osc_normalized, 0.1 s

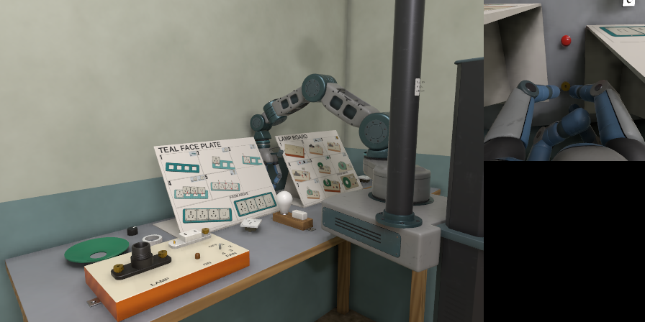R 621 67 58, -14 2 -99, 55 83 -6, 29, tips 0 -24 158, 24 0 158, 0 24 157, 23 0 99. Base. Camera -506 765 374, 88 -46 -15, -47 -88 -2

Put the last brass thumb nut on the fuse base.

[-0.022, 0.001, -0.046, 0.013, 0.007, 0.000, 0.63, 0.000, 0.000, 0.000, 0.000, 0.000, 0.000, 0.000, 0.000, 0.000, 0.000, 0.000, 0.000, 0.000, 0.000, 0.000]
